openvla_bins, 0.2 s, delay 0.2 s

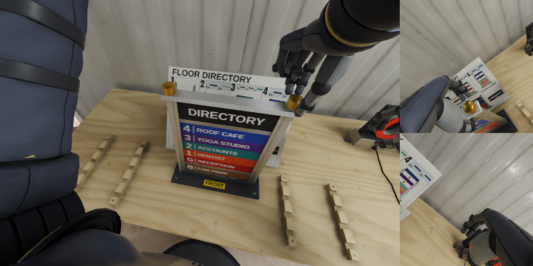R 431 4 401, 19 31 93, 16 -94 28, 24, tips 15 27 124, 24 66 125, 7 67 125, -10 40 67, -21 39 59. L 170 -61 289, 0 64 76, -20 75 -63, 42, tips 15 -18 124, 23 -75 125, 6 -75 125, -10 -34 65, -21 -39 59. Base. Head 23 50. Camera 543, 0 -65 -76

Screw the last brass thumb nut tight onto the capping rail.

128 128 128 128 128 128 64 128 128 128 128 128 128 128 128 128 128 128 128 128 128 128 130 120 135 128 128 128 90 128 128 128 128 128 128 128 128 128 128 128 128 128 128 128 128 128 128 128 128
